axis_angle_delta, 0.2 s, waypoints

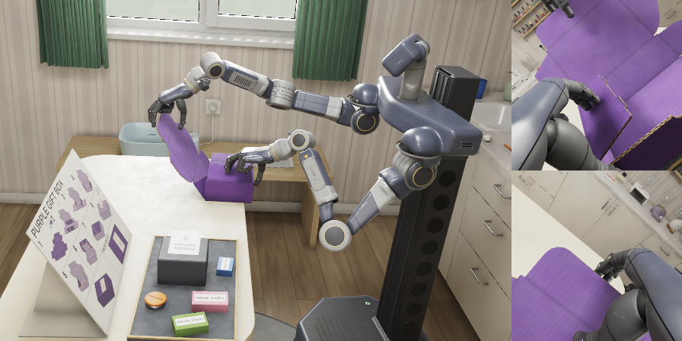R 744 -156 1055, 12 0 -99, 99 -5 12, 70, tips 15 5 124, 24 89 126, 6 90 125, -10 40 66, -21 39 60. L 512 -36 925, 31 -16 -94, -87 34 -35, 85, tips 15 3 124, 23 -96 125, 7 -96 125, -10 -40 66, -22 -40 59. Base. Camera 864 1623 1747, -21 -88 -43, -98 20 7

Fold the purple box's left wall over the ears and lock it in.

right position: -2.9 0.2 0.5; rotation: -0.17 -0.89 0.43 0.7; gripper: 7.0; thumb: 0.0 0.0 0.0; index: 0.0 0.0 0.0; middle: 0.0 0.0 0.1; little: 0.0 0.0 0.0
left position: 0.0 0.0 -0.3; rotation: 0.47 0.82 0.32 0.6; gripper: 8.1; thumb: 0.0 -0.1 0.0; index: 0.0 0.4 0.1; middle: 0.0 -0.1 0.0; ring: 0.0 0.0 0.0; little: 0.0 0.0 0.0
base: 0.0 0.0 0.0
